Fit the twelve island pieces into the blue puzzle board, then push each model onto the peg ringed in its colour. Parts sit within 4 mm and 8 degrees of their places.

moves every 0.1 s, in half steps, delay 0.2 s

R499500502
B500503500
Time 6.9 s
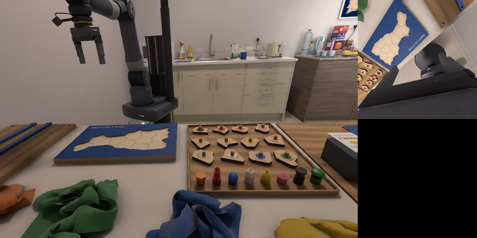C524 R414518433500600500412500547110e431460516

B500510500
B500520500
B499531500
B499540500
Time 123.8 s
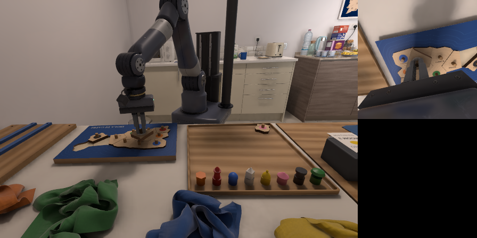C524 R463574390501600500401501484010e497470452

R394500525500442500500
R401504525499448502500
R415514523499462502500
R433524518500478500500
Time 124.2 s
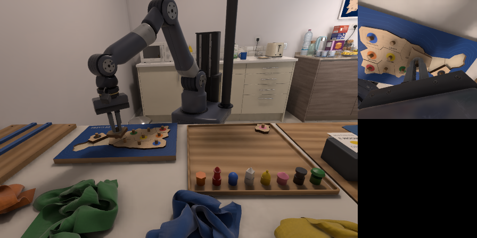C524 R439574395500600500418501443010e485474451

R459526510500490500500
R482522504
R498512503
hold
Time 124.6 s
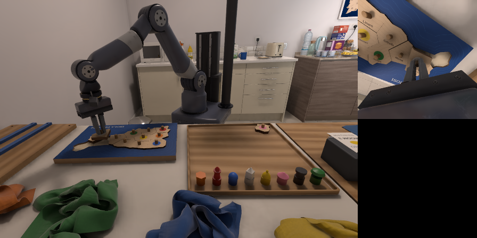C524 R424579398501600500431501428010e476480450

R502498501
hold
hold
R502500501
hold
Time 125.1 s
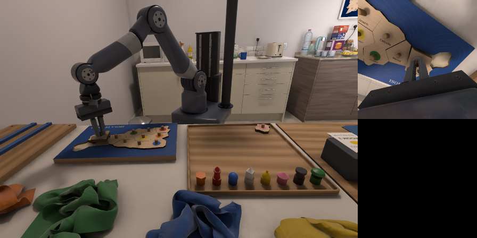C524 R423581398500600500431500428010e476481450

R504500501
hold
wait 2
R500500500499494502500
R500502500499486502500
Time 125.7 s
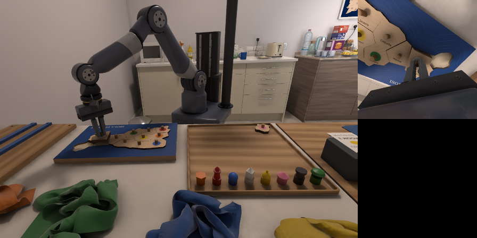C524 R424581398500600500431500428010e476481450

R500504503500486500500
R500506503
R500508500
R502508501
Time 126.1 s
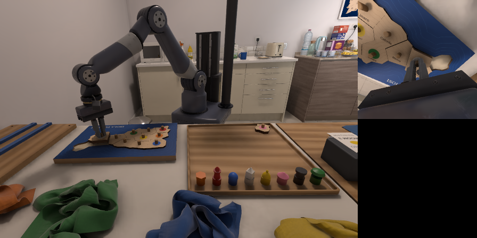C524 R423582398500600500437500423010e476481450

R500510503
R500510503
R502508501
R502504501
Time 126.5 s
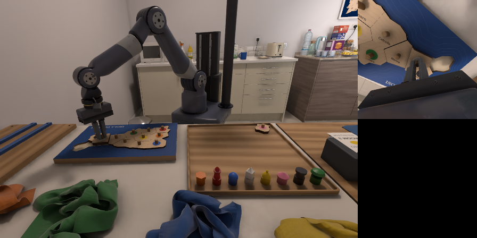C524 R423584398500600500437500423010e475481449

R499502502
R499502502
R502500501500500500511
hold
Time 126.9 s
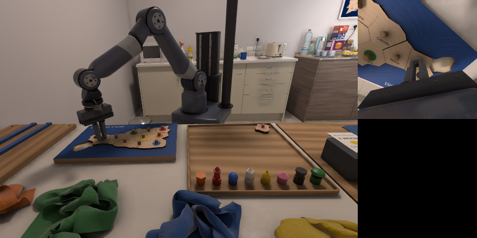C524 R423586398500600500437500423010e475482448

hold
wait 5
R499498502
hold
hold
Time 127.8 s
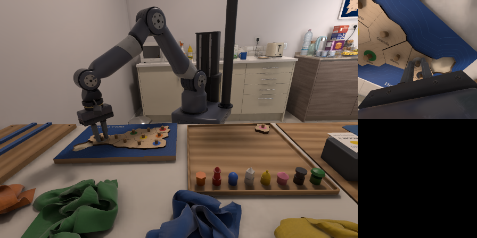C524 R424586398500600500437500423021e475482448

R500484503500500500509
R503470502
R520466502
R544470507
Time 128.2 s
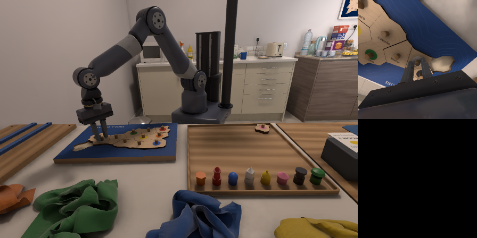C524 R423583398500600500437500423025e475482449

R572478510500502500500
R595484512500504500500
R606490514500504500500
R606494514500506500500
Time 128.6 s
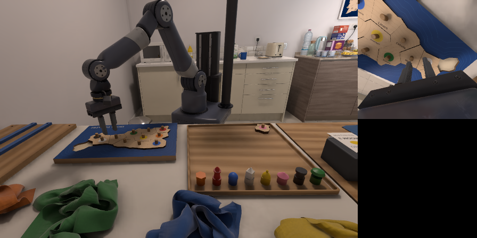C524 R435578400500600500436500423030e482476452

R606496514500508500500
R607496513500506500500
R607496513501506498500
R606498514500508497500
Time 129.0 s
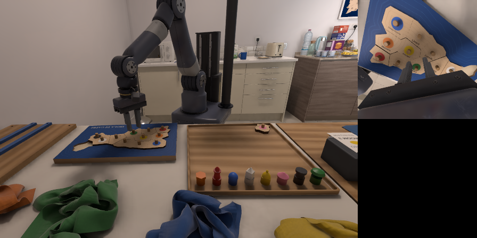C524 R458577403499600500432499426030e495468458

R604498513498508499500
R604498513500506500500
R604498513501506498500
R606500514501506498500
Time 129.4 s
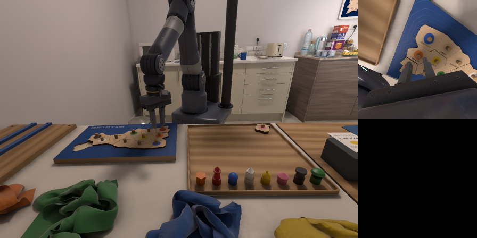C524 R482577406499600500429499430030e506463464

R604500513501506498500
R604500513500508497500
R604500513498508499500
R605498511500506500500
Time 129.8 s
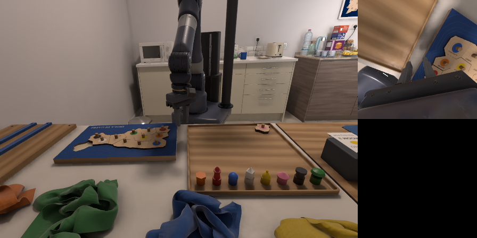C524 R505577409499600500425500434030e515461470

R605498511501506498500
R604500513500506497500
R604500513500506497500
R605500511501508498500
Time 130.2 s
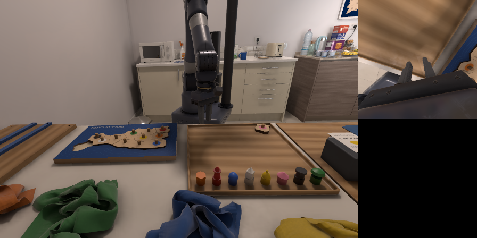C524 R528577412499600500422499438030e520460473

R603500510501508498500
R605502511501506498500
R605504511500506497500
R606504510500506497500
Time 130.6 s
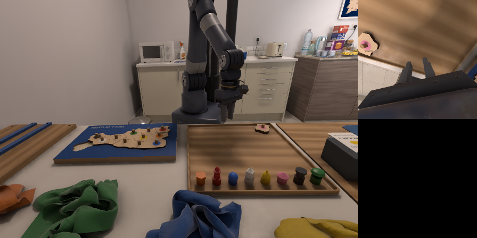C524 R551577415499600500418499442030e526460473

R606506510500506500500
R602508509500506500500
R590512508
R571514507
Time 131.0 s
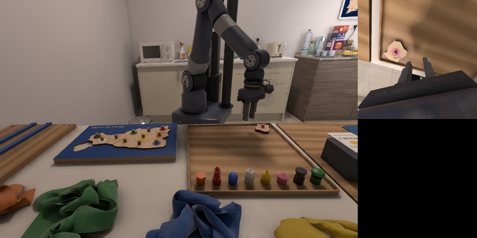C524 R574578418499600500416499446030e535462469

R548514505
R526512501
R510508500
hold
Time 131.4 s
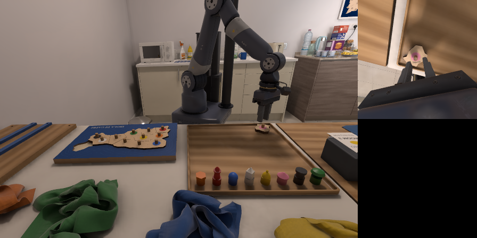C524 R588581420499600500415499447030e544466465

hold
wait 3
R496498499
hold
hold
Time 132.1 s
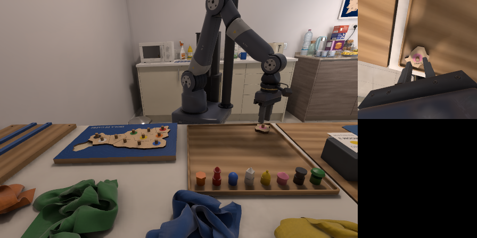C524 R589582420500600500415500447030e545466464

hold
R499508502
R499518502
R499524502
R497524500500502500493
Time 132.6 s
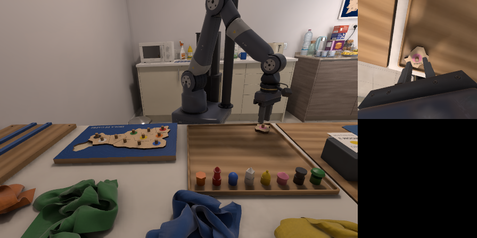C524 R588583420500600500415500447030e545466464

R497518500
R499512502
hold
R500500500
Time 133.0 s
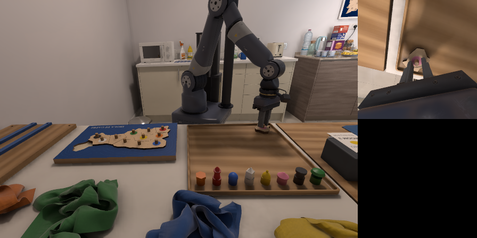C524 R588588420499600500415499447023e547468461

R498498499500500500477
hold
hold
hold
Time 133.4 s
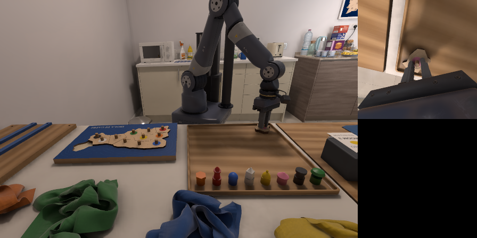C524 R588589420499600500415499447014e548468461

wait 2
R499484502
R494464501
R475444497
R450434494
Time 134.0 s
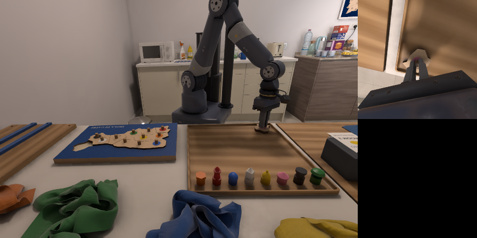C524 R588587420499600500415499447010e547468462

R423450491500504500500
R402474489500506500500
R392490486500506500500
R387496486500508500500
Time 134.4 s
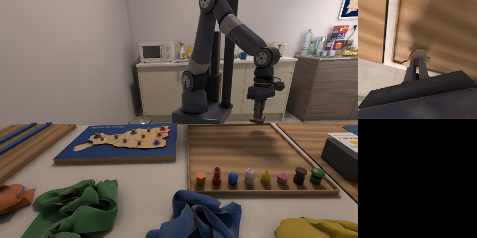C524 R578576418500600500414500448010e537463469

R387500486499508502500
R390500485499508502500
R390500485500508503500
R390500485500508503500
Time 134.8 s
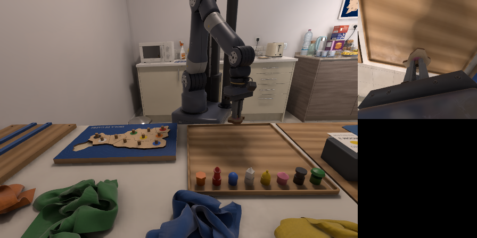C524 R554574415501600500412500453010e527460473

R387500486500508500500
R387500486500508500500
R388500484499508502500
R388500484499508502500
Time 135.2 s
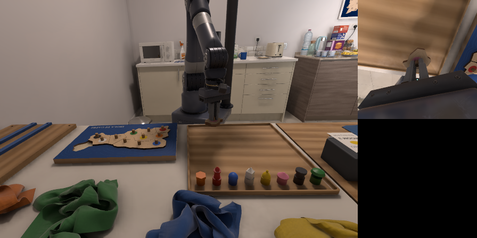C524 R531574411501600500409501459010e521460474

R388500484500508503500
R390500485500506503500
R388500484499506502500
R388500484499508502500
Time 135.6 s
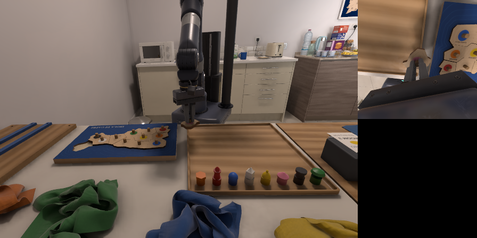C524 R507574407501600500407501464010e516461471

R388500484500508503500
R388502484500508503500
R390502485500508500500
R388500484500508500500
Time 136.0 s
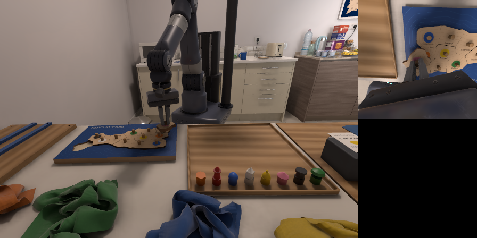C524 R483574403500600500405500469010e508463465

R388500484499508502500
R390500485499508502500
R390500485499508502500
R390500485500508503500
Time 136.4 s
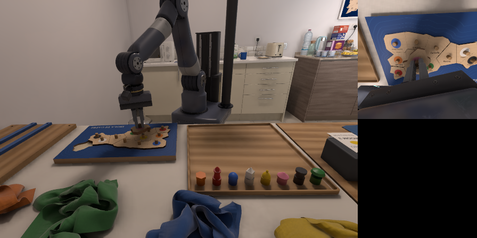C524 R459574399501600500403501475010e497468458

R390500485502508501500
R392500486500506500500
R392500486499506502500
R396504487499506502500
